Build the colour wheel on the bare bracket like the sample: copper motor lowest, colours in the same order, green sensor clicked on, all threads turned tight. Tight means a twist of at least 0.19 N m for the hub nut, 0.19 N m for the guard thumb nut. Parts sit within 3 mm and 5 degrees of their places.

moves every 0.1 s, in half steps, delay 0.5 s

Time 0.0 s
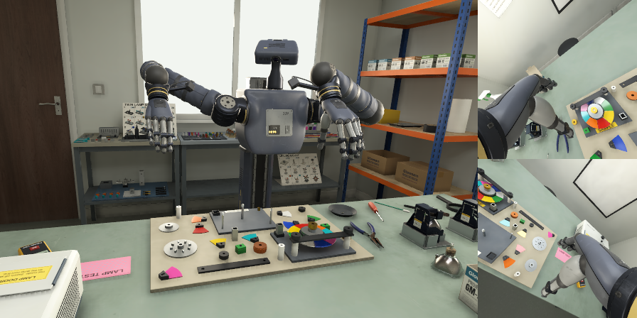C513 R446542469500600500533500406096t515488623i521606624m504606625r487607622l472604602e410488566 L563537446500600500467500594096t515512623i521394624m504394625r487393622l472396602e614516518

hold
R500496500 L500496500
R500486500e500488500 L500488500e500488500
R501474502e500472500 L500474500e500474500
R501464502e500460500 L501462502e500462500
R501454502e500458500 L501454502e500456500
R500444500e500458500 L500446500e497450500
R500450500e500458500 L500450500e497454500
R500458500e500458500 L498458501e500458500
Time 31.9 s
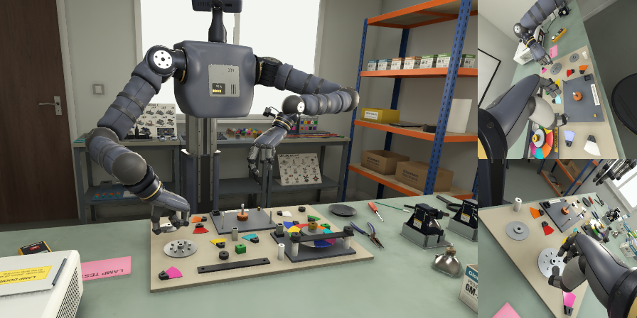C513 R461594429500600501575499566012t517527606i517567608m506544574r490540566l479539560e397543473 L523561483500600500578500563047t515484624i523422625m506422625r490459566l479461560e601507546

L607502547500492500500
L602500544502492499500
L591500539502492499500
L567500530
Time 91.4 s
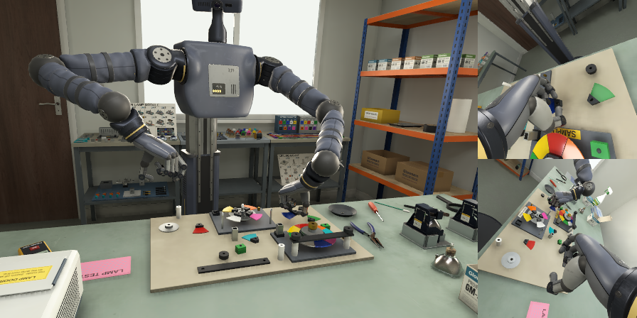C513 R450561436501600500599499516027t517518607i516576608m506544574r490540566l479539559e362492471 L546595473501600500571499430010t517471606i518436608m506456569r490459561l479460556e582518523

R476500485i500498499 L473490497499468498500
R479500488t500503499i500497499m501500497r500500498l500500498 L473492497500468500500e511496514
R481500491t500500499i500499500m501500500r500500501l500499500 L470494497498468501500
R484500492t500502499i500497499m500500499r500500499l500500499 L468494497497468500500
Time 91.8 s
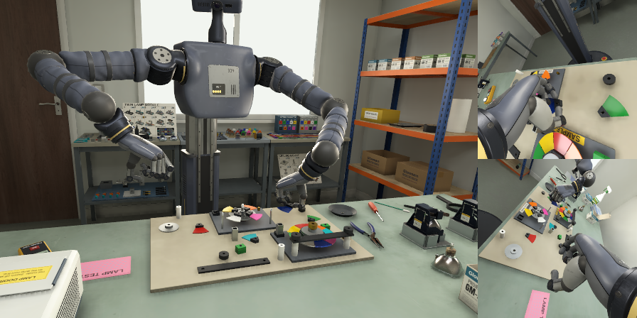C513 R444561433500600500599500516022t517521607i517573608m506544574r490540566l479539559e361489472 L542590473501600499584498446010t517471606i518436608m506456569r490459561l479460556e585517526

R488500494t501500501i500501501m500500502r500500501l500500501 L465498496499468498500
R491500494l500500501 L465498496500468500500
L465500496500468500500
Rt500499500i500501500 L464500495497468500500
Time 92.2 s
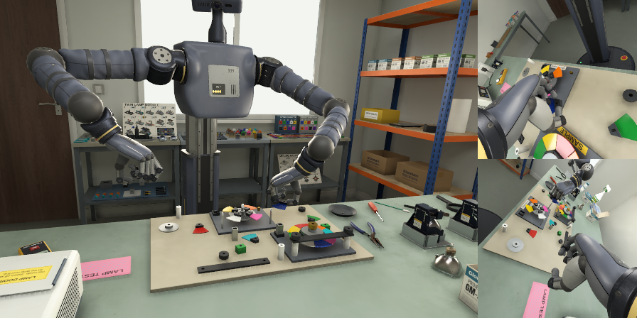C513 R438561429501600500599499516018t517524606i517569607m506544573r490540565l479539559e360487473 L536588472502600498595497468010t517471606i518436608m506456569r490459561l479460556e588517530

L461500494499468498500
L458502497499470498500e497498492
L455504496499470498500
L456504495499468498500
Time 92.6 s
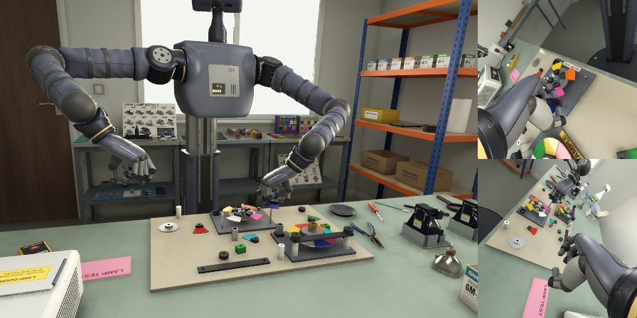C513 R435561428500600500599500516016t517525607i517569608m506544574r490540566l479539559e360487474 L528587471503600499600497496010t517471606i518436608m506456569r490459561l479460556e589518532

L461506494500468500500
L465508496500468500500
L469510498499472498500
L476512498499474498500
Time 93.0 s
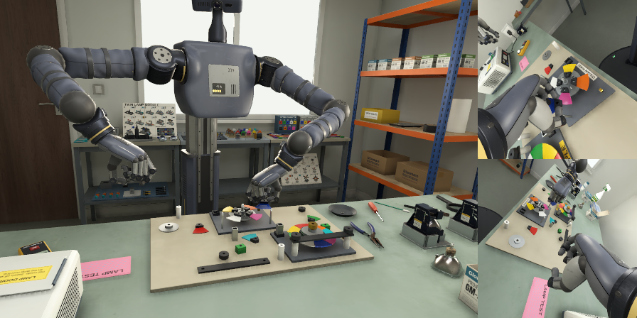C513 R435561428500600500599500516017t517524607i517570608m506544574r490540566l479539560e360487474 L520587470505600499599495516010t517471606i518436608m506456569r490459561l479460556e589519532

L483512498500476500500
L488514497500480500500
L492514499499484498500
L496514501499486498500i501503498r500500499
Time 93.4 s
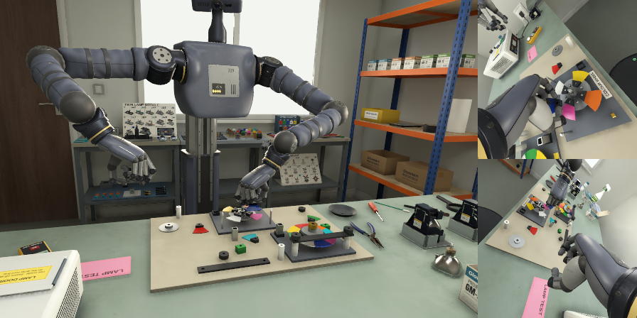C513 R435561428500600500599500516018t517524607i517570608m506544574r490540566l479539560e360487474 L511589469506600500591495541010t517471606i518436608m506456569r490459561l479460556e586521530

L498514501
L500510500500498500500
L501506502
hold
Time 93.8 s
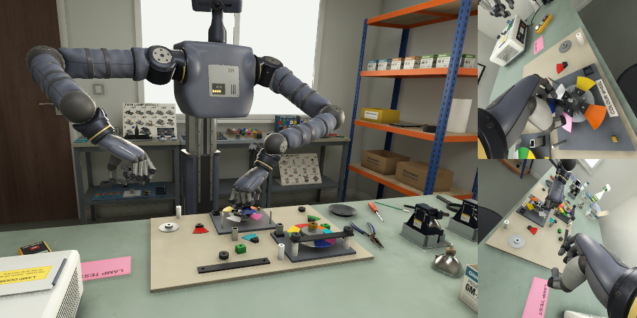C513 R435561428500600500599500516018t517524607i517570608m506544574r490540566l479539560e360487474 L507592468506600501584494554010t517471606i518436608m506456569r490459561l479460556e584525530

hold
hold
L500502500499500498500
L502504499498500497500
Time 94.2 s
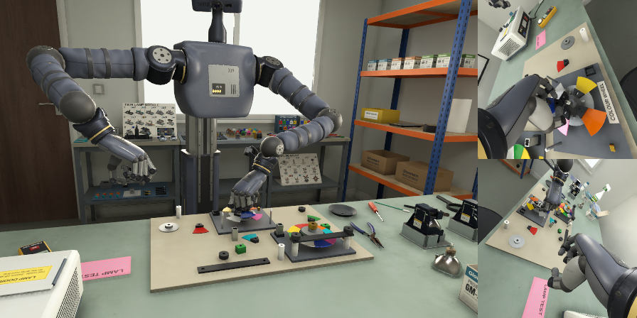C513 R435561428500600500599500516018t517524607i517570608m506544574r490540566l479539560e360487474 L507594468507600501580494560010t518471606i518436608m506456569r490459561l479460556e583527531

L500504500498500497500
L500504500
L500502500499500498500
hold
hold
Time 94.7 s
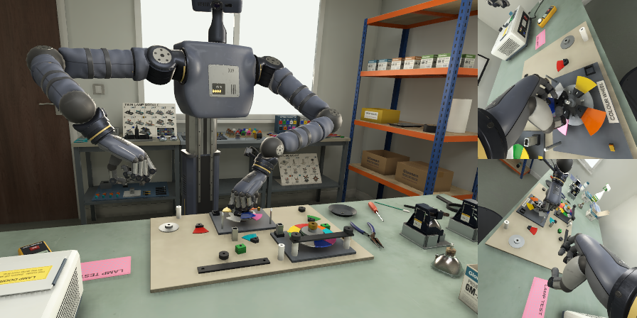C513 R435561428500600500599500516018t517524607i517570608m506544574r490540566l479539560e360487474 L507595468508600500580494560010t518471606i518436608m506456569r490459561l479461555e582528531

hold
L501500502
L501502502
L501506502
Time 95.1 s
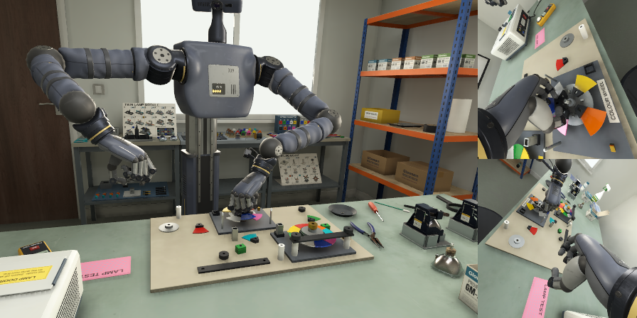C513 R435561428500600500599500516018t517524607i517570608m506544574r490540566l479539560e360487474 L507596468509600499580493560010t518471606i518436608m506456569r490459561l479461555e582528531

L500510500
L500508500
L500506500500498497500
L501506502
hold
L500500500500500500500
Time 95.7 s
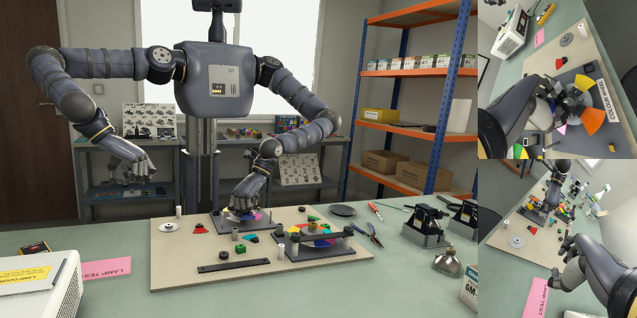C513 R435561428500600500599500516018t517524607i517570608m506544574r490540566l479539560e360487474 L507597468509600499580493560010t518471606i518436607m506456569r490459561l479461555e582528532

hold
hold
hold
hold
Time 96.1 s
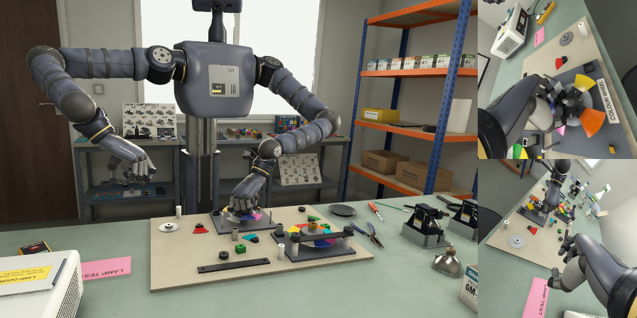C513 R435561428500600500599500516018t517524607i517570608m506544574r490540566l479539560e360487474 L507597468510599499579493560010t518472606i518436607m506456569r490459561l479461555e582529531

hold
L501498502
L501496502503500500500
L503494500
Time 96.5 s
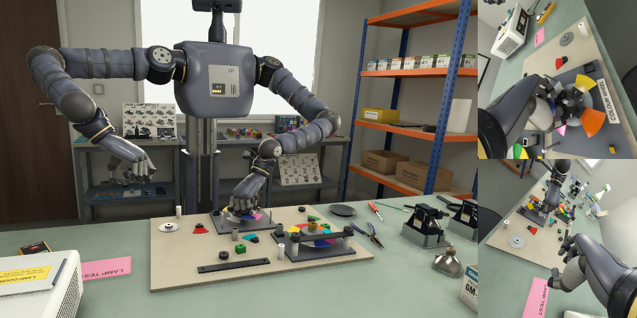C513 R435561428500600500599500516018t517524607i517570608m506544574r490540566l479539560e360487474 L507597468510599499579493560010t518471606i518436607m506456569r490459561l479461555e582529532

L502494499500502500500
hold
hold
hold
L500500500502500499500
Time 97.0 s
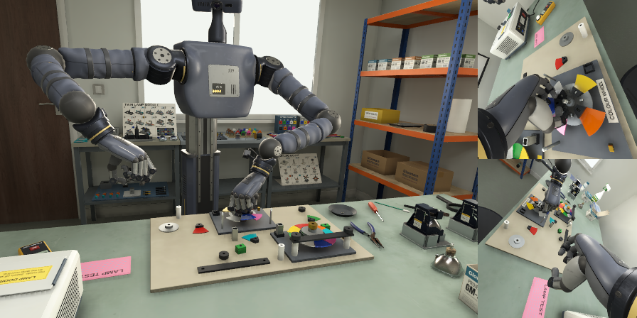C513 R435561428500600500599500516018t517524607i517570608m506544574r490540566l479539560e360487474 L507596468510600500579492560010t518471606i518436607m506456569r490459561l479461555e582528531

hold
L500502500500502497500
L500502500499502496500
hold
L498500501
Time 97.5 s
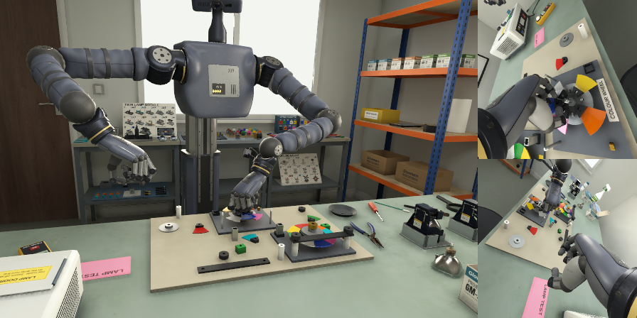C513 R435561428500600500599500516018t517524607i517570608m506544574r490540566l479539560e360487474 L507596468510599500580492560010t518471606i518436607m506456569r490459561l479461555e582528531

hold
hold
hold
hold
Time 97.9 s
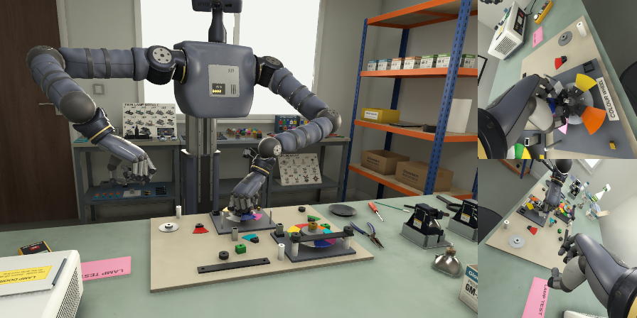C513 R435561428500600500599500516018t517524607i517570608m506544574r490540566l479539560e360487474 L507596468512599500580490559010t518471606i518436607m506456569r490459561l479461555e582528530

L498500501497500500500
L498504501
L500508500
L500508500
L501508502t501499500i500502500
hold
L501500502
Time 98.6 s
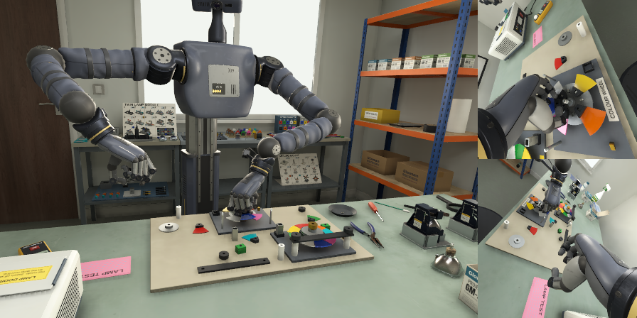C513 R435561428500600500599500516018t517524607i517570608m506544574r490540566l479539560e360487474 L507596468513599499580491559010t518471606i518436607m506456569r490459561l479461555e581528531

hold
hold
hold
hold
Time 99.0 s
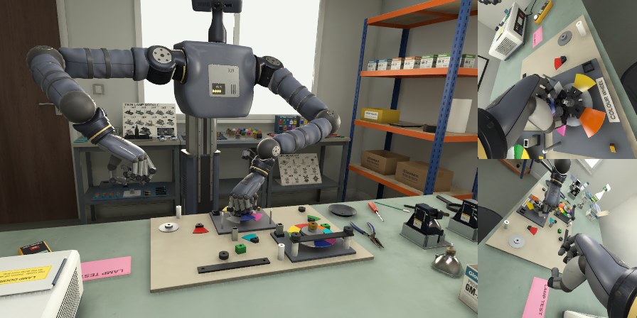C513 R435561428500600500599500516018t517524607i517570608m506544574r490540566l479539560e360487474 L507597468512599498580491559010t518472607i518436607m506456569r490459561l479461555e581528531

hold
L503500500
L503496500
L503494500500502500500
Lt499498499i500503500
L500496500
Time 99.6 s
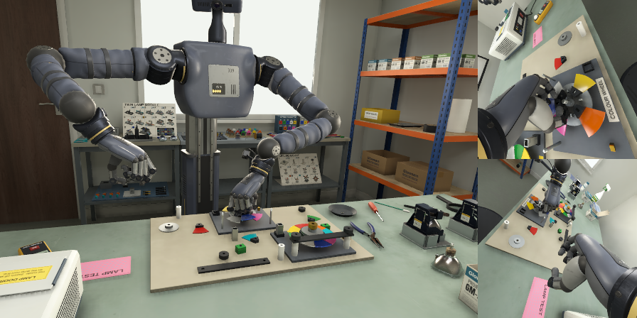C513 R435561428500600500599500516018t517524607i517570608m506544574r490540566l479539560e360487474 L507597468512599499580491559010t519471607i518436607m506456569r490459561l479461555e581528531

hold
hold
hold
L500500500496502501500
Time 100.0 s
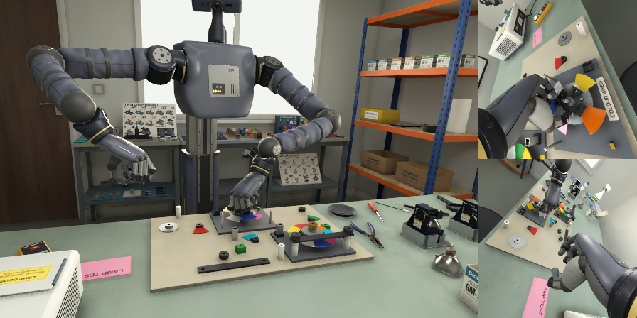C513 R435561428500600500599500516018t517524607i517570608m506544574r490540566l479539560e360487474 L507596468512599499581491559010t519471607i518436608m506456569r490459561l479461555e582528531

L501500502492506503500
L501500502491506504500
L501500502491506504500
hold
hold
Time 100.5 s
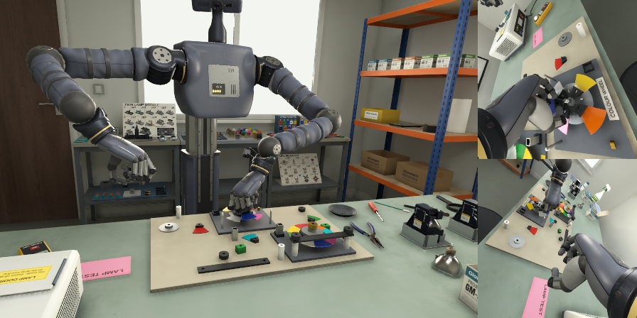C513 R435561428500600500599500516018t517524607i517570608m506544574r490540566l479539560e360487474 L507596468512599499581491558010t518471606i517436609m506456569r490459561l479461555e582528531

hold
hold
L500500500497500500500
L500504500
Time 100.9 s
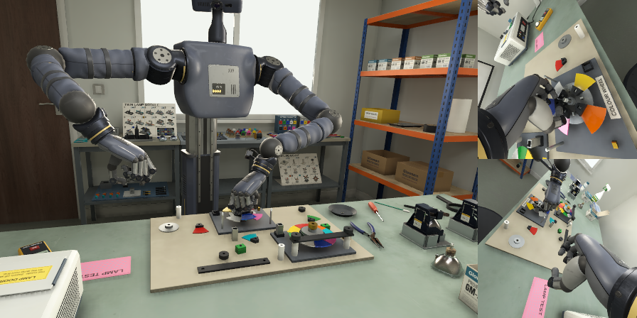C513 R435561428500600500599500516018t517524607i517570608m506544574r490540566l479539560e360487474 L507595468510599492583496555010t518471606i517436609m506456569r490459561l479461555e583528533

L500508500
L500508500
L500508500
hold
L500500500500500500500
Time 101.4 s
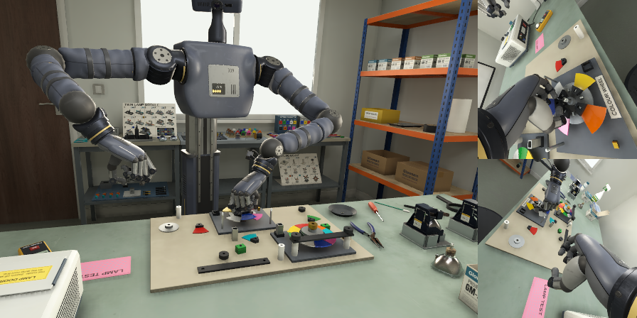C513 R435561428500600500599500516018t517524607i517570608m506544574r490540566l479539560e360487474 L507596468509599491584497555010t518471606i517436609m506456569r490459561l479461555e583528533

L501500502
hold
hold
hold
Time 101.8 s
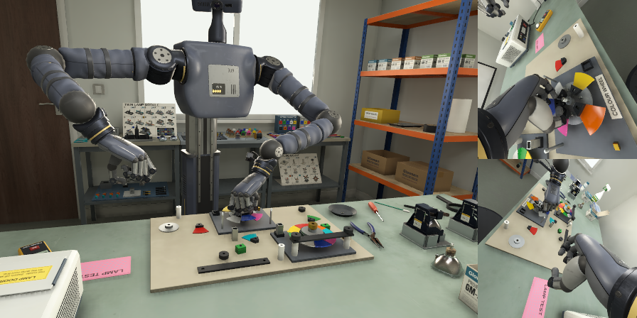C513 R435561428500600500599500516018t517524607i517570608m506544574r490540566l479539560e360487474 L507597468509599490584498555010t518471607i518436608m506456569r490459561l479461555e583529534

Lt499499499i501504498
hold
L500502500
L500504500
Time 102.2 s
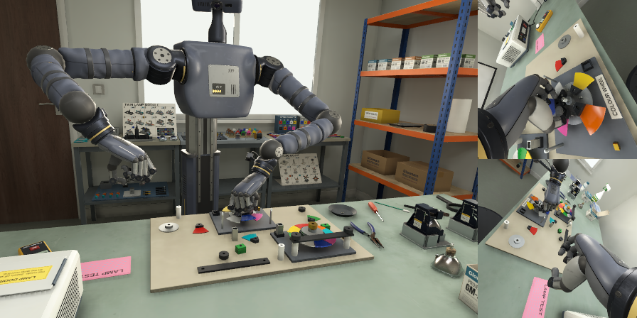C513 R435561428500600500599500516018t517524607i517570608m506544574r490540566l479539560e360487474 L507596468509599490584498555010t518471607i518436608m506456569r490459561l479461555e583529534

L498506501t500499500i500501500
Lt500501500i500500501
L501504502t500502500i500498500
Lt500503500i500497500
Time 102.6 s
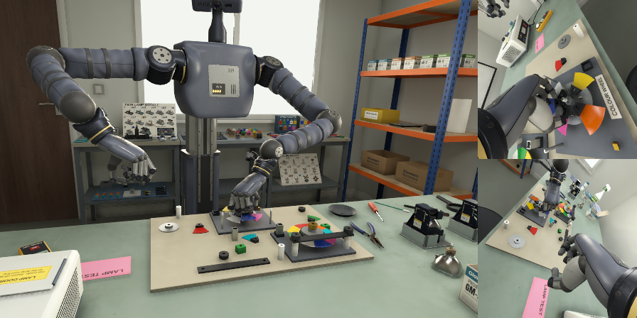C513 R435561428500600500599500516018t517524607i517570608m506544574r490540566l479539560e360487474 L507597468509599490583498555010t518471607i518436608m506456569r490459561l479461555e583529534

hold
Li499497501
L501488502t500502501
L500464500i499498502
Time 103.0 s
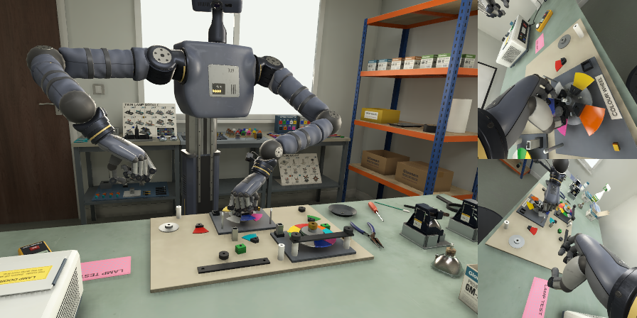C513 R435561428500600500599500516018t517524607i517570608m506544574r490540566l479539560e360487474 L507597468509599490583498555010t518472606i518436608m506456569r490459561l479461555e583529534

L500434497501498502500t500500501i500498501m500500501r500500501
L500410500501496502500t500499500i500499500m500500503r500500502l500500502
R510510510500502500500 L505392504501494502500i500500499m500500504r500501503
R528526524 L514388509504492502500m500500504r500501503
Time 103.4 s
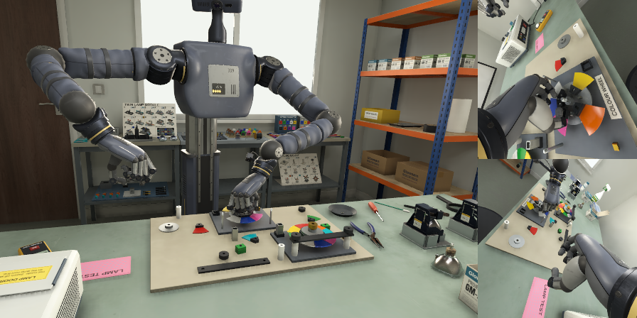C513 R435561428500600500599500516018t517524607i517570608m506544574r490540566l479539560e360487474 L507596468509599490584498555014t517474606i517433608m506456569r490459561l479461555e583529534

R548546541500506500500 L540402520505490504500r500500502l500500502
R563560555500510500500 L569426536506488505500r500500502e557448553
R573570565500514500500 L591456549504488505500m500500501e562454584
R580572570498516501500 L600482555504488505500l500500501e556464603
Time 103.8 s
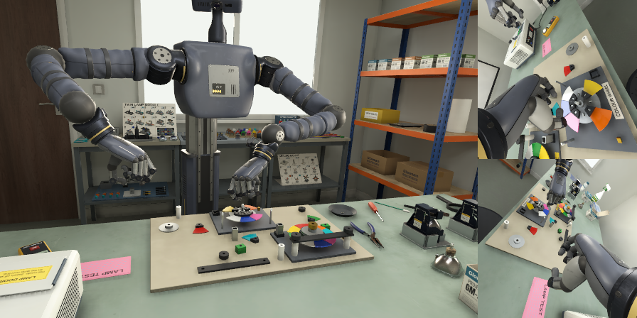C513 R435561428500600500599500516018t517524607i517570608m506544574r490540566l479539560e360487474 L507581468509599491582498557015t517474607i517432608m506457571r490459562l479461556e586524533

R581574572498518501500 L603496558504490505500e546468613
R578576569499518498500 L603500558505490504500e537466614
R573576565499514498500 L603502555505490504500e527464614
R567572560499512498500 L603502555504492505500e517460610
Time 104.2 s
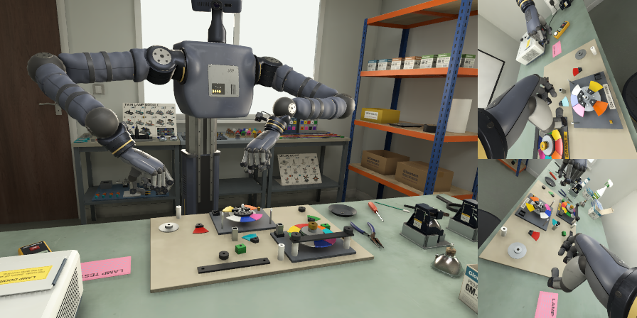C513 R446572437500600501600500510018t517524607i517570608m506544574r490540566l479539560e362491472 L518562474506600494578499563014t517474607i517432608m506457574r491460565l478461559e595514538

R551564545500510500500 L604500557502492503500
R529552526500508500500 L604500557504492502500
R513530510 L598500555504492502500
R504512502497502500500 L589500549501494502500
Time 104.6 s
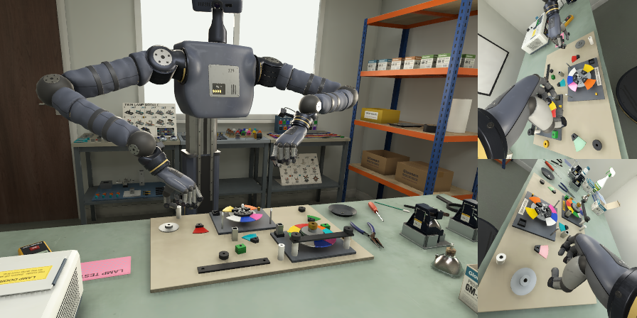C513 R466591455500600501600500497018t517524607i517570608m506544574r490540566l479539560e370511468 L543561488503600497572499570014t517474607i517432608m506457574r491460566l478461559e607504568

L571500539501496502500
L551500529
L529502516
R499500498 L511500504
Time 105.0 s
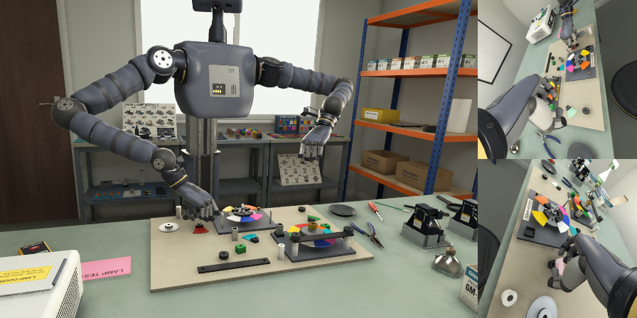C513 R473602461500600501600500491018t517524607i517570608m506544574r490540566l479539560e375522470 L563561499501600499568500574014t517474607i517432608m506457574r491460566l478461559e608497586

hold
hold
R500508500501502502500
R499516498501504502500
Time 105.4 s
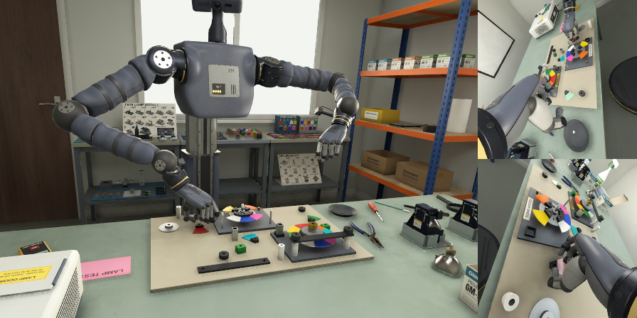C513 R473602461500600500600500490018t517524607i517570608m506544574r490540566l479539560e376524470 L577561507500600500566500575014t517474607i517432608m506457574r491460566l478461559e606492598

R499514498
R499510498
hold
hold
